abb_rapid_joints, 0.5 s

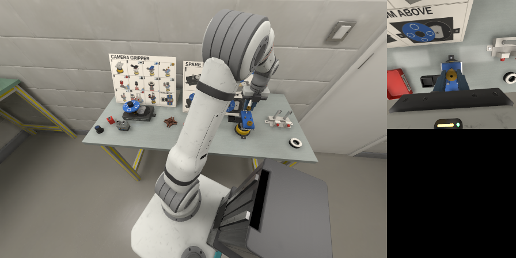R joints 102 24 99 0 57 -35, -51 -518 139, 0 -1 -100, -92 -39 1, 24. Torso joints 407. Base. Head -62 52. Camera -41 84 632, 29 -55 -79, -88 -47 0
MoveAbsJ [102.1,23.6,98.8,-0.1,57.0,-35.2], vmax, fine, tool0;
g_MoveTo 24.4;
Set_torso [407.2];
Set_base [0.0,0.0,0.0];
Set_head [-62.1,51.9];

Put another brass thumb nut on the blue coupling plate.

MoveAbsJ [102.3,24.3,99.2,0.4,56.3,-35.6], vmax, fine, tool0;
g_MoveTo 0.3;
Set_base [0.1,0.0,0.0];
